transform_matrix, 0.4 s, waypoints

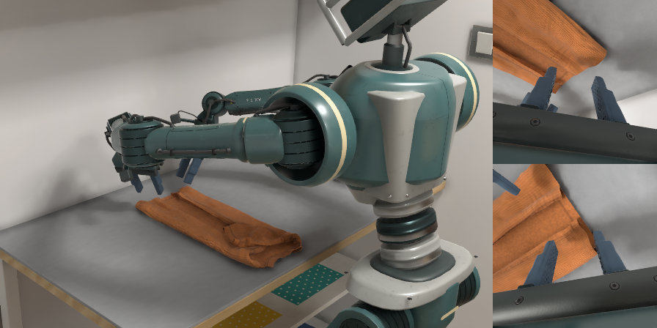R 620 21 840, 7 45 -89, 95 -31 -9, 49. L 612 142 842, 12 -43 -89, 90 43 -9, 48. Base. Camera -683 1073 1545, 66 -65 -37, -69 -72 4
right matrix: 0.318 0.946 0.066 0.620 0.838 -0.313 0.446 0.021 0.443 -0.087 -0.893 0.840; gripper: 0.049
left matrix: -0.426 0.897 0.119 0.612 0.792 0.434 -0.430 0.142 -0.437 -0.089 -0.895 0.842; gripper: 0.048
base: 0.000 0.000 0.000

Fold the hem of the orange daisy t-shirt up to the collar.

right matrix: 0.318 0.946 0.062 0.628 0.842 -0.312 0.440 0.011 0.436 -0.088 -0.896 0.799
left matrix: -0.427 0.897 0.119 0.620 0.792 0.434 -0.430 0.150 -0.437 -0.089 -0.895 0.801
